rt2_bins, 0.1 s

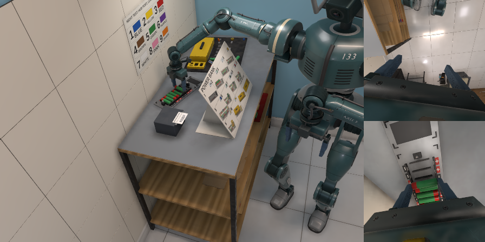R 232 -713 48, 0 0 -100, 1 100 0, 64. L 411 67 223, 0 0 -100, 0 100 0, 110. Base. Camera 1154 294 1044, -49 -55 -68, -66 74 -13

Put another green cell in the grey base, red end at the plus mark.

0 128 128 127 128 128 128 121 128 128 128 128 128 128 0 128 128 128
